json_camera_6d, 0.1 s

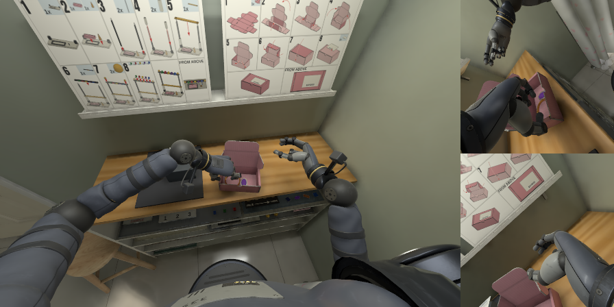R 180 -22 550, -81 -24 54, 55 -63 55, 42, tips 15 19 124, 24 75 125, 6 76 126, -10 40 66, -21 39 59. L -16 101 600, 9 50 86, -100 6 7, 22, tips 17 -21 106, 17 -73 107, 6 -44 73, -10 -39 63, -21 -40 58. Base. Head -9 49. Camera 1422, 0 -66 -75
{"right": {"position": [0.180, -0.022, 0.550], "rotation": [-0.204, -0.739, -0.642, 0.553, -0.628, 0.548], "gripper": 0.042, "thumb": [0.015, 0.019, 0.124], "index": [0.024, 0.075, 0.125], "middle": [0.006, 0.076, 0.126], "ring": [-0.010, 0.040, 0.066], "little": [-0.021, 0.039, 0.059]}, "left": {"position": [-0.016, 0.101, 0.600], "rotation": [0.015, 0.865, -0.502, -0.996, 0.055, 0.066], "gripper": 0.022, "thumb": [0.017, -0.021, 0.106], "index": [0.017, -0.073, 0.107], "middle": [0.006, -0.044, 0.073], "ring": [-0.010, -0.039, 0.063], "little": [-0.021, -0.040, 0.058]}, "base": [0.000, 0.000, 0.000], "head": [-0.152, 0.852]}

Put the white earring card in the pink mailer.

{"right": {"position": [0.181, -0.022, 0.550], "rotation": [-0.203, -0.740, -0.641, 0.553, -0.627, 0.548], "gripper": 0.041, "thumb": [0.015, 0.019, 0.124], "index": [0.024, 0.075, 0.125], "middle": [0.006, 0.076, 0.126], "ring": [-0.010, 0.040, 0.066], "little": [-0.021, 0.039, 0.059]}, "left": {"position": [-0.050, 0.090, 0.599], "rotation": [0.143, 0.853, -0.502, -0.988, 0.153, -0.020], "gripper": 0.023, "thumb": [0.017, -0.021, 0.106], "index": [0.017, -0.073, 0.107], "middle": [0.006, -0.044, 0.074], "ring": [-0.010, -0.039, 0.064], "little": [-0.021, -0.040, 0.059]}, "base": [0.000, 0.000, 0.000], "head": [-0.150, 0.850]}
